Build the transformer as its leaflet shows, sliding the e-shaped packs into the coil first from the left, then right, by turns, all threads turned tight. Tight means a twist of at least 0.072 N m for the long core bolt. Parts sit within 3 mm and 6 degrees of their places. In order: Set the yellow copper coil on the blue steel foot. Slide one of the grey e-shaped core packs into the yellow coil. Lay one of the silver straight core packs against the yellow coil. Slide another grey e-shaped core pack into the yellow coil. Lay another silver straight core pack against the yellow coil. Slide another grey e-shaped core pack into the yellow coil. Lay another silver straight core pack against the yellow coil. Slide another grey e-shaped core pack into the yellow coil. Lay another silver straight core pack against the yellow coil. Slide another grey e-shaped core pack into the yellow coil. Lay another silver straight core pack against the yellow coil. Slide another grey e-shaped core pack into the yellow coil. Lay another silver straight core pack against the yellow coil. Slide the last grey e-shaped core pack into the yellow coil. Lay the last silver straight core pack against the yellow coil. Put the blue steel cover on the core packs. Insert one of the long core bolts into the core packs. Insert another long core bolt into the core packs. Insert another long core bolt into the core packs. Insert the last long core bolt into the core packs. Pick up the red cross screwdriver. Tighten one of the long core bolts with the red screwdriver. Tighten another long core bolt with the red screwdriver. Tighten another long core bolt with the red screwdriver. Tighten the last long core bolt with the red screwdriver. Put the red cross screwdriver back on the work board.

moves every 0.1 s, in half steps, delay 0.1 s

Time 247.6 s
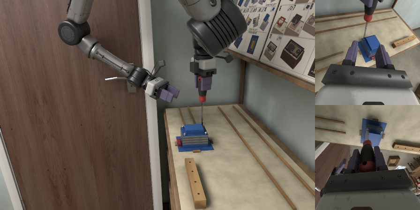C520 R541566470500600500555500417033e537504390 L515577482582536456453500412045e414509512

R502500500500382500500
R500500502500382500500
R500498502500382500500
R500498502500382500500e530464514
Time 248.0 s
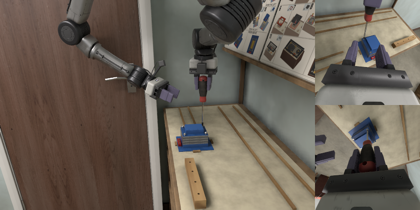C520 R541566470500600500599500487033e543497392 L515577482582536456453500412045e414509512

R500500502500382500500
R500500500500382500500
R498498502500380500500
R498498502500380500500e520466515
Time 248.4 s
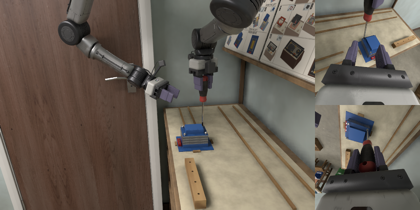C520 R541566470500600500575500566033e548490395 L515577482582536456453500412045e414509513

R500500502500382500500
R500500500502382500500
R498500500502382500500
R498498500502382500500e514468518
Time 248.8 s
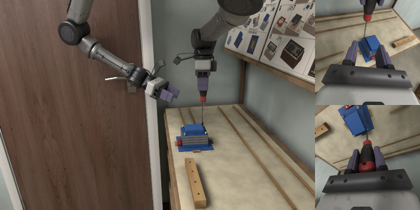C520 R541566471500600500498500600033e551484398 L515577482582536456453500412045e414509513

R498498502500382500500
R498500502500386500500
R498504500500424500500
R500506500502474500500
